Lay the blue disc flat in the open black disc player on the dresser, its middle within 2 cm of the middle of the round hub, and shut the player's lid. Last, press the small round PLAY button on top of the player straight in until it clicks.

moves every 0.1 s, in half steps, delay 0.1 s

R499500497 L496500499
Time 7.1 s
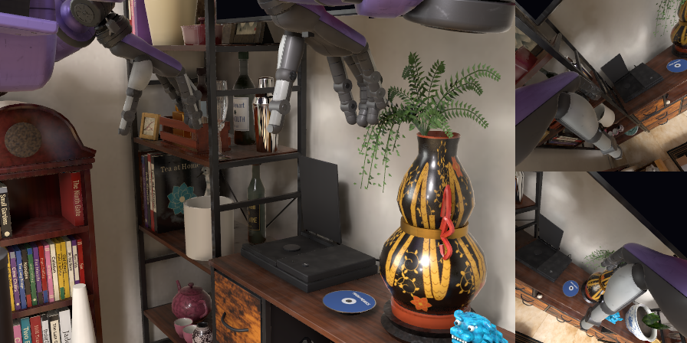C512 R528538542500600500584500554168t526482716i537682718m507683719r478684713l451681680e550483413 L435552635500600500416500446168t526518716i537318718m507317719r478316713l451319680e303520672

hold
L498502499i502500500m501500500r500518502l500504502
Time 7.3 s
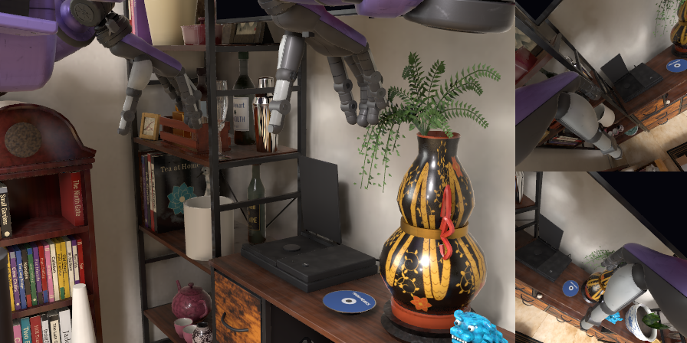C512 R528538542500600500584500554168t526482716i537682718m507683719r478684713l451681680e550483413 L435552636500600500416500446168t526518716i537318718m507317719r478316713l451319680e303520672

Li503500500m502500500r501572489l503539511
Li504500500m503500500r503602448l510593492
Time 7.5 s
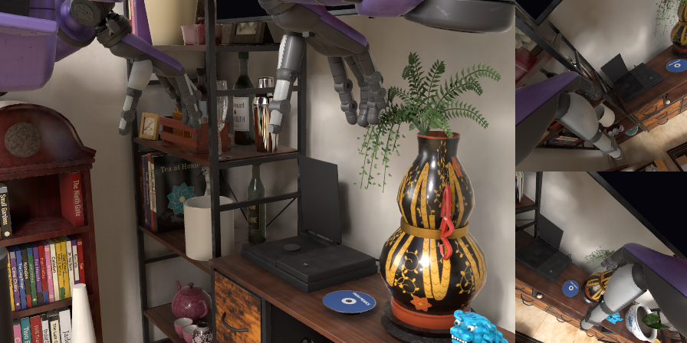C512 R528538542500600500584500554168t526482716i537682718m507683719r478684713l451681680e550483413 L435552636499600500416499446168t526518716i539318718m509317719r478372708l453349690e303520672

Lm503500500r504582408l513603443
Lr503534422l508561421
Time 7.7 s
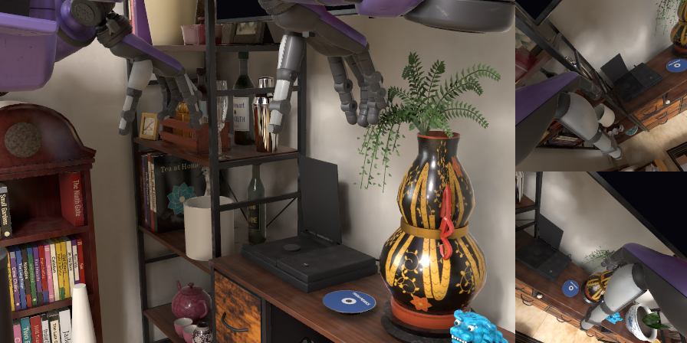C512 R528538542500600500584500554168t526482716i537682718m507683719r478684713l451681680e550483413 L435552635499600500416499446168t526519716i541318718m510317719r481425655l461419666e304520672

Lr501505462l502514442
Ll500499479
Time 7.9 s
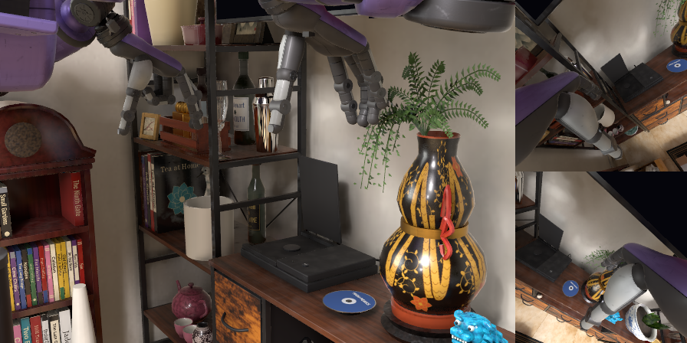C512 R528538542500600500584500554168t526482716i537682718m507683719r478684713l451681680e550483413 L435552636500600500416500446168t526519716i541318718m511317719r482430618l462434613e304520672

R496502499 Lt500499500i500502501m500501500r501500497l501498491
L496486494500506500500t500491502i500512501m500509500
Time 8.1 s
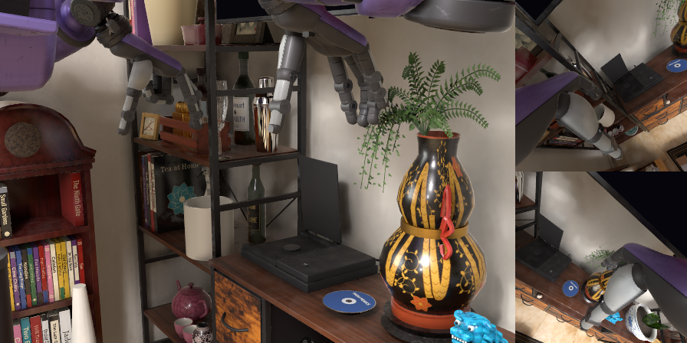C512 R528538542500600500584500554168t526482716i537682718m507683719r478684713l451681680e550483413 L435552636500600500416500446168t526519716i541318719m511317719r483430617l463433608e303520672

L493464489499514504500t500486502i500514501m500512500
L495440479498522506500t500487501i500511500m500512500
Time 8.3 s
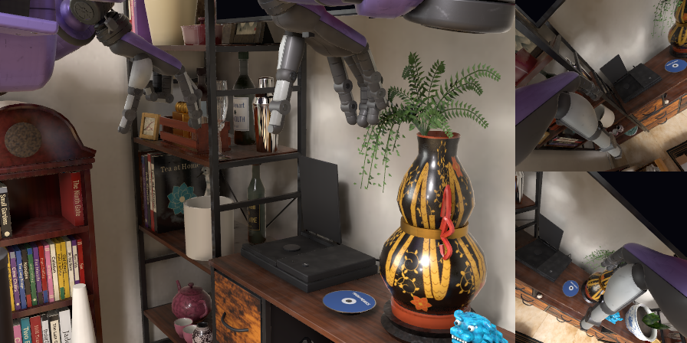C512 R528538542500600500584500554168t526482716i537682718m507683719r478684713l451681680e550483413 L435546634498600500412498452153t526509718i541332720m511328719r483430615l463432605e304519673

L501422468495528507500i500503499m500505500
L511420459497532509500i500503500m500505500
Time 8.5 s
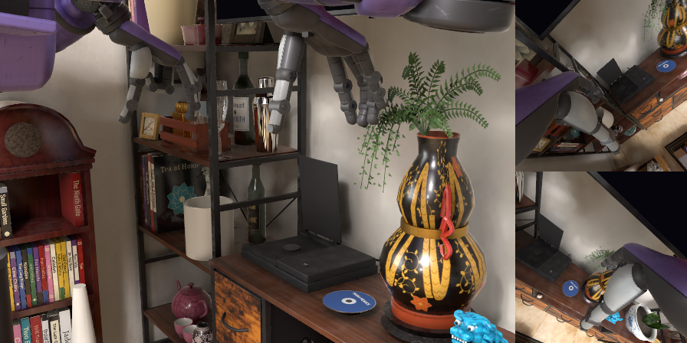C512 R528538542500600500584500554168t526482716i537682718m507683719r478684713l451681680e550483413 L435540631496600499409496460145t526503720i541334720m511331719r483430615l463432605e309516675

L522430451500532513500m500505500
L540454442502530511500t500508498m500501500
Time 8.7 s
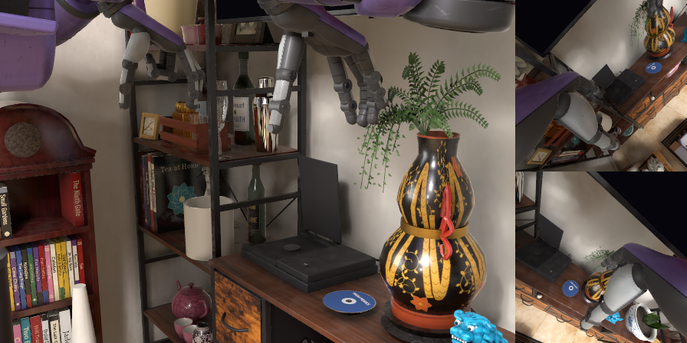C512 R528538542500600500584500554168t526482716i537682718m507683719r478684713l451681680e550483413 L438531625490600500404491474142t526504718i541335720m511335719r483430615l463432604e321515676

L558478436503528510500t500496501i500505500m500506500r500500498l500500498
L569508434506522507500t500496500i501500500m500501500r499500500l501500500e633498492
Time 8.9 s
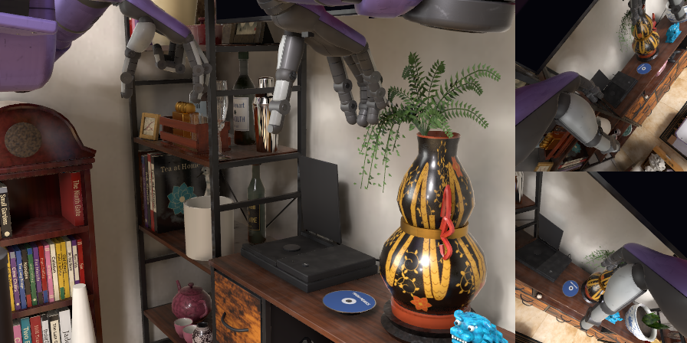C512 R528538542500600500584500554168t526482716i537682718m507683719r478684713l451681680e550483414 L445530618486599503402487483140t526503718i541338720m511337719r483430614l463432603e337516676

L575532436508514503500t500489501i500502500m500504500r499500499l500500498e600468501
L575548442507508498500t500481501i500508501m500508500r500499495l501499496e578476497
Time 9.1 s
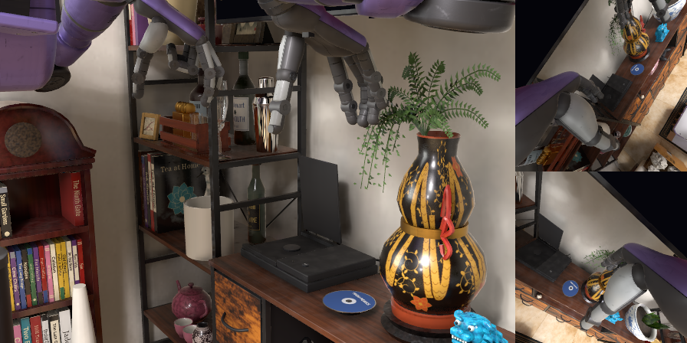C512 R528538542500600500584500554168t526482716i537682718m507683719r478684713l451681680e550483414 L453534612483598508402484487133t526497719i541338720m511338719r482430614l463432603e350512676

L573558448505506493500t500499500i500501500m501500500r500500501l500500501
L571566452503504491500t500508499i500495500m500495500r500500503
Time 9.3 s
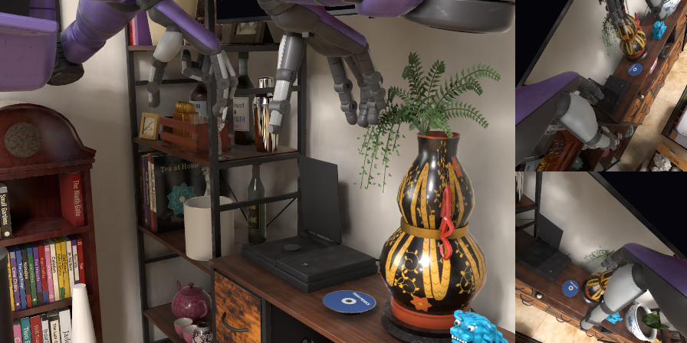C512 R528538542500600500584500554168t526482716i537682718m507683719r478684713l451681680e550483414 L462540607484598511402485488127t526493719i541341720m511340719r483430613l463431603e359512674

L568572455502502490500i500493499
R496500499 L567574457502500490500
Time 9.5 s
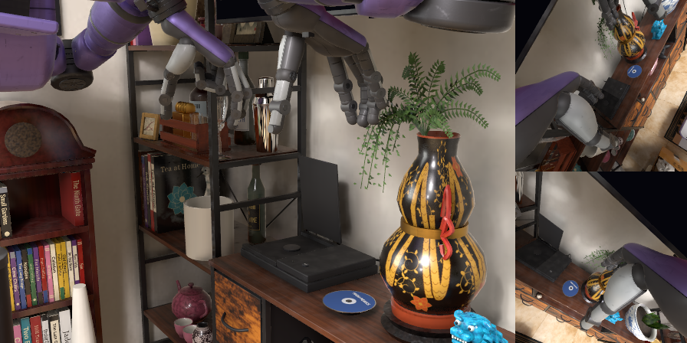C512 R528538542500600500584500554168t526482716i537682718m507683719r478684713l451681680e550483414 L467546604484598512402486488138t526500718i541336720m511336719r483430615l462432604e366517670

L565576458504498489500
L564578460504496489500
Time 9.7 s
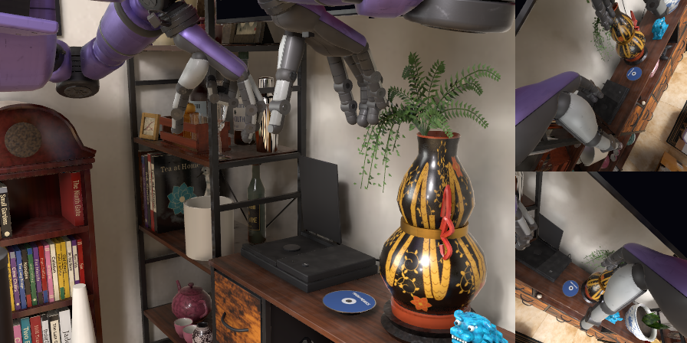C512 R528538542500600500584500554168t526482716i537682718m507683719r478684713l451681680e550483414 L477556599486598514402488487139t526501718i541336719m511335719r483430615l462432605e372522666

L563578462502496488500
L563580462502498488500
